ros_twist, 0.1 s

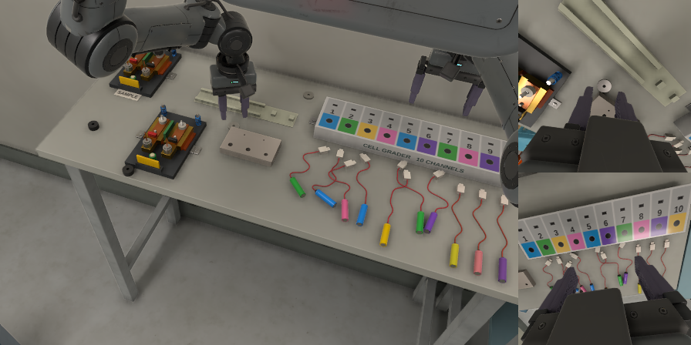R 367 -154 185, 0 0 -100, 0 -100 0, 94. L 327 272 51, 0 0 -100, 50 -87 0, 38. Base. Camera -435 -39 819, 61 20 -77, 33 -94 2

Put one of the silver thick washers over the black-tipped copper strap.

right_twist: {linear: {x: 0.000, y: 0.000, z: 0.000}, angular: {x: 0.00, y: 0.00, z: 0.00}}
right_gripper: {position: 0.094}
left_twist: {linear: {x: 0.000, y: 0.003, z: -0.075}, angular: {x: 0.00, y: 0.00, z: 0.00}}
left_gripper: {position: 0.038}
cmd_vel: {linear: {x: 0.000, y: 0.000}, angular: {z: 0.00}}
